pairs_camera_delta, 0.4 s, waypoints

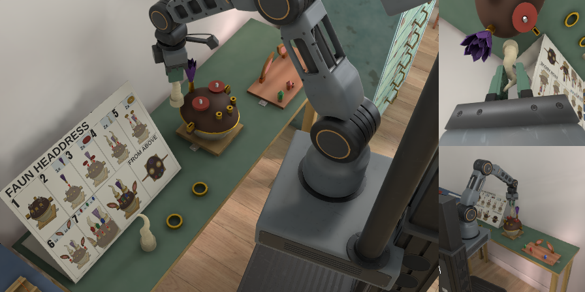R -116 -187 1321, -1 63 78, 30 74 -60, 17. Base. Camera 1152, 0 -63 -78

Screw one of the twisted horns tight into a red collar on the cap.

position x=+55 y=-28 z=-31 rotation rx=-0.2 ry=-24.2 rz=-30.2 grip=-17 | base forward=+0 left=+0 turn_left=+0.0
